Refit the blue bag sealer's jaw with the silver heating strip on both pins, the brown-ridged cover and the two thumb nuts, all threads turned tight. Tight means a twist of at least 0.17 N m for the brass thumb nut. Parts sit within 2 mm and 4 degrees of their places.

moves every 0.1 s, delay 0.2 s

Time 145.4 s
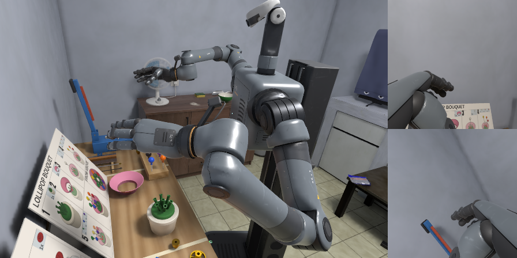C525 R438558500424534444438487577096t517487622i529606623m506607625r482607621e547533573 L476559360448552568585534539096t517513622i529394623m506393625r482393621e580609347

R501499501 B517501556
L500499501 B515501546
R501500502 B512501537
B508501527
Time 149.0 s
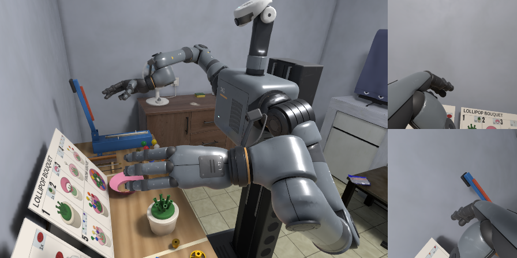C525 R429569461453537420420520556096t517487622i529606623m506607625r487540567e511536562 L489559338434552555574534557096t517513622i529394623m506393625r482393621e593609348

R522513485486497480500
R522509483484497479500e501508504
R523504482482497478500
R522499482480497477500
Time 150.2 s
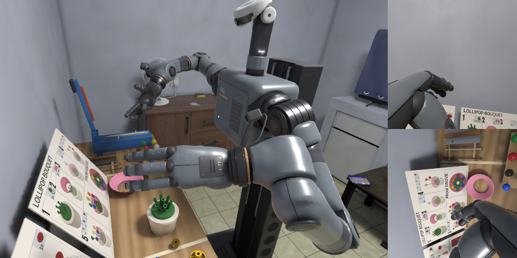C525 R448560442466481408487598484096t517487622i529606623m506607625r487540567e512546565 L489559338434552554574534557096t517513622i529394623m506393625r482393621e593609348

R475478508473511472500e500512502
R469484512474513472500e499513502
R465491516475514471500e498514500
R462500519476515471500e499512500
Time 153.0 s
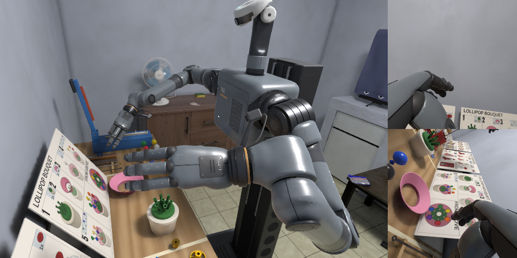C525 R420621469449584480509482402096t517487622i529606623m506607625r487540567e502561561 L489559338434552554574534557096t517513622i529394623m506393625r482393621e593609348

Re500500500
hold
hold
R490504500501498498500t500502501i500498501m500498500
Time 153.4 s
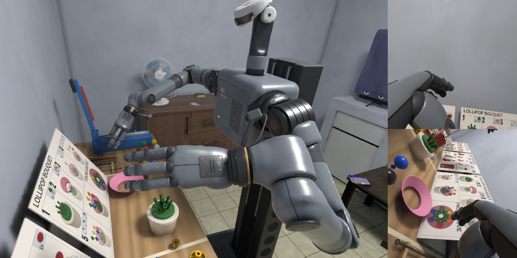C525 R421621468451585480509482402096t517487622i529606623m506607625r487540567e502561561 L489559338434552554574534557096t517513622i529394623m506393625r482393621e593609348

R481509500502497497500t500507502i499493501m500492500
R477512500502496496500t500511502i499489501m500488500
R479515500503495496500t500510501i499488500m500488500
R482516500504495495500t500512500i499489500m500488500
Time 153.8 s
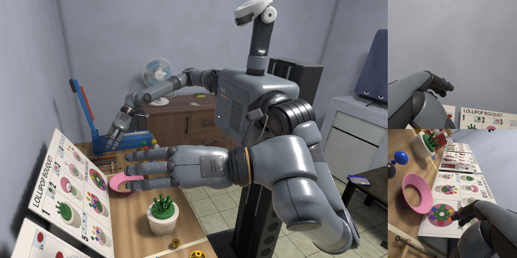C525 R416624469454586480511484402093t517491623i528600625m506602625r487540567e497568558 L489559338434552554574534557096t517513622i529394623m506393625r482393621e593609348

R484516500505495493500t500510500i499488500m500488500
R486516500505495492500t500510500i499488500m500488500
R487515499505495492500t500512500i499488500m500488500
R488515499506494492500t500510500i499488500m500488500
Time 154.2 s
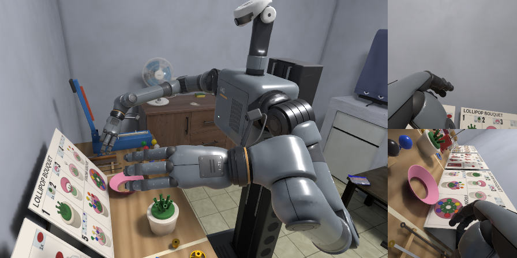C525 R408631469464591482517488402064t517505624i527585625m506586625r487540567e489576550 L489559338434552554574534557096t517513622i529394623m506393625r482393621e593609348

R488513498506494492500t500509500i499488500m500488500
R489511497506495492500t500509500i499488500m500488500
R489509497506496492500t500510500i499494500m500489500
R489507497506496492500t500511500i499494500m500495500
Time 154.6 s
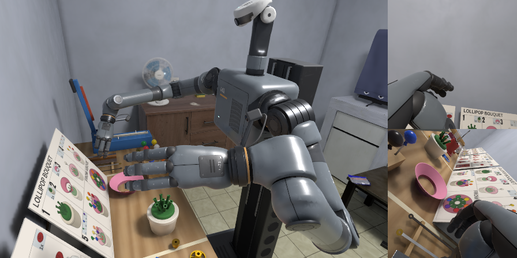C525 R403638468478597487526493404034t517518624i525568625m506569625r487540567e480580540 L489559338434552554574534557096t517513622i529394623m506393625r482393621e593609348

R489506496506496491500t500502500i500498500
R488505495506496491500t500507498i499493499m500495499r500500498
R487505495506495492500t500503500i500498500m500498500r500500499
R488506495505496493500t500505499i500498499m500498499
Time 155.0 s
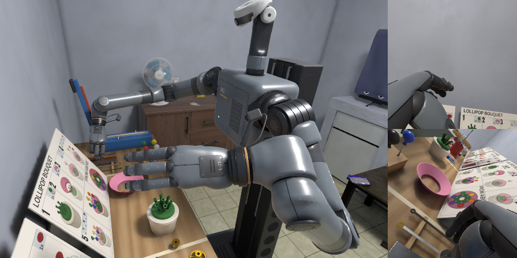C525 R400641467491599493530497405021t517526624i525563625m506564625r487540567e471580527 L489559338434552554574534557096t517513622i529394623m506393625r482393621e593609348

R491507496504497495500t501511497i500496498m500496498r500500498
R496505498t499500500i500501500m500501500r500500501
Rt500504499i500499500m500498500r500501500
Rt500506498i500497499m500497499r500501498
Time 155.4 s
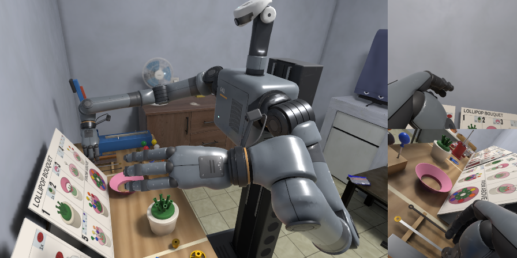C525 R395643465500600499536499407007t517535622i525559623m506559623r487540565e465579515 L488559338434552554574534558096t517513622i529394623m506393625r482393621e593609348

R500500501t500498501i500502501m500502501r500500501
R500502500
R500508499
R500514498
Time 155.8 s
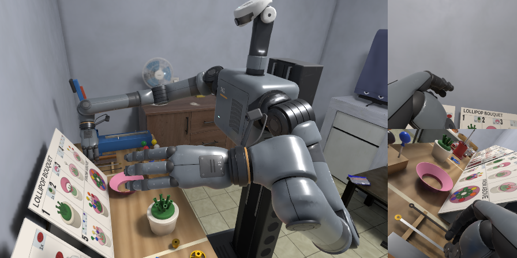C525 R396643465500600500535500406007t517536622i525559624m506560624r487541565e465579515 L489559338434552554574534557096t517513622i529394623m506393625r482393621e593609348

R500517499
R500516499
R500513500
R500509500
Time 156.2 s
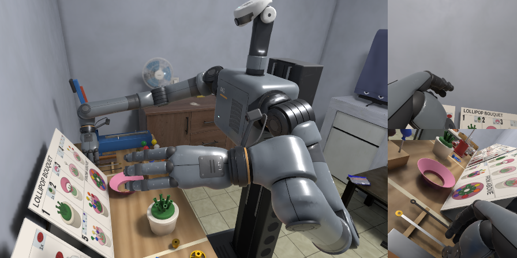C525 R396650465500600500535500406013t517532623i525562625m506562625r487540567e465581512 L489559338434552554574534557096t517513622i529394623m506393625r482393621e593609348

R501505500
hold
hold
hold
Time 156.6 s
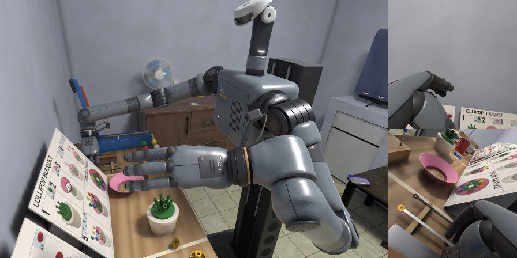C525 R396653465500600500535500406013t517532623i525562625m506562625r487540567e465582511 L489559338434552554574534557096t517513622i529394623m506393625r482393621e593609348

Rt500505500i499494500m500495500
hold
Ri499493500m500494500
Rt500504500i499494499m500494499
Rt500499500i500498499m500494500
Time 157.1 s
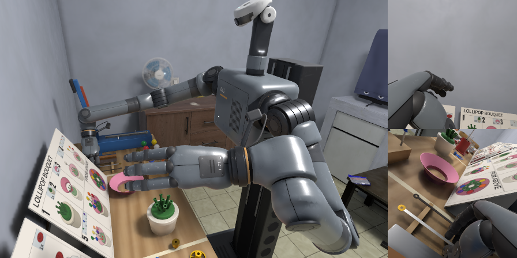C525 R396653465500600500535500406004t517536623i524556625m506557625r487540567e465582511 L489559338434552554574534557096t517513622i529394623m506393625r482393621e593609348

Rt500501499i500498499m500500499
R500499500r500500499
R500498500
R500496500t500502500
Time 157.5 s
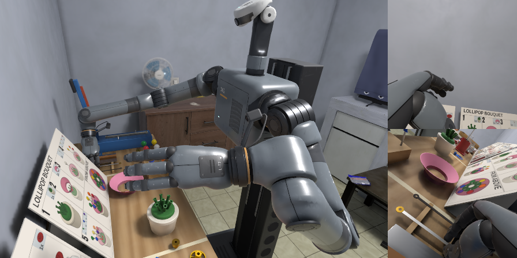C525 R396653465500600500535500406003t517535623i524554625m506555624r487540567e465582511 L489559338434552554574534557096t517513622i529394623m506393625r482393621e593609348

R500493500
R500490500
R500488500
R500490500
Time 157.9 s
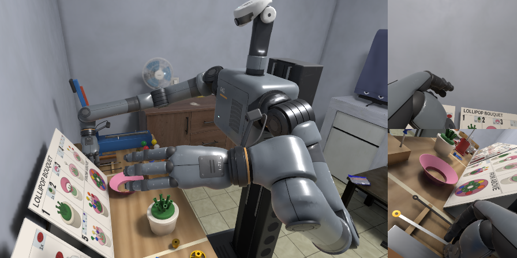C525 R396651465500600500535500406003t517535624i524554625m506556624r487540566e465581512 L489559338434552555574534557096t517513622i529394623m506393625r482393621e593609348

hold
hold
hold
R503489500e501494511
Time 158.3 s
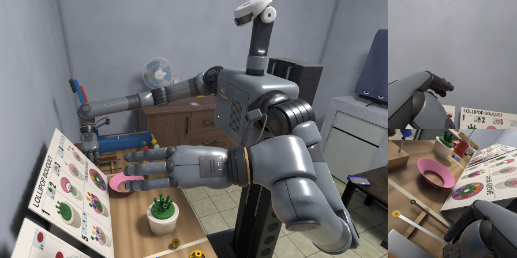C525 R396647465500600500535500406003t517535624i524554625m506556624r487540566e465581513 L489559338434552554574534557096t517513622i529394623m506393625r482393621e593609348

R507476500501501500500
R513466503502501500500
R520461506504500500500
R526459512507500501500
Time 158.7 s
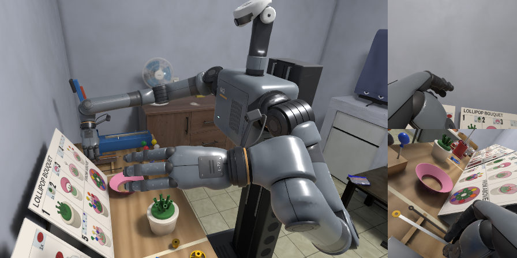C525 R398639465500600501534501406003t517535624i524554625m506556624r487540566e466578521 L488559338434552555574534557096t517513622i529394623m506393625r482393621e593609348

R529460517510501502500
R531464524511501502500
R531469530511501501500e519472535
R529476538507501500500
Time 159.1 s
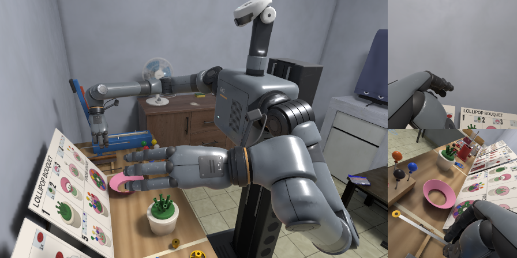C525 R410622472497599515533515407003t517535624i524554625m506556624r487540566e473569537 L489559338434552555574534557096t517513622i529394623m506393625r482393621e593609348

R525483545503501499500
R520491550501501498500
R515498553500501498500
R507506554498501498500
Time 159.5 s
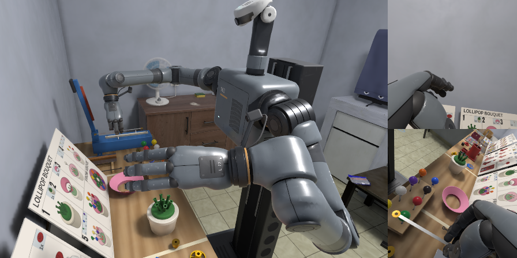C525 R423614493497598521532521408003t517536624i524554625m506556624r487540566e485558551 L489559338434552555574534557096t517513622i529394623m506393625r482393621e593609348

R501512554495501497500
R494517551491501496500
R488521545489502496500
R484523535490501496500
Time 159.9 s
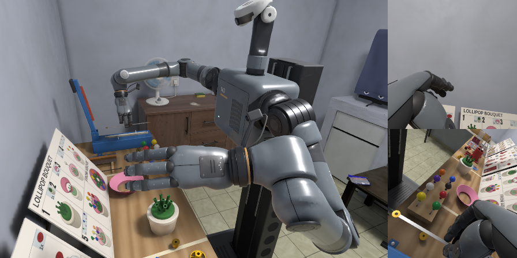C525 R423620515501599511531510406003t517536624i524554625m506556624r487540566e493552557 L489559338434552555574534557096t517513622i529394623m506393625r482393621e593609348

R484523525493501497500
R488520514496500498500e490515491
R493516507e493511493
R496509502e497507496
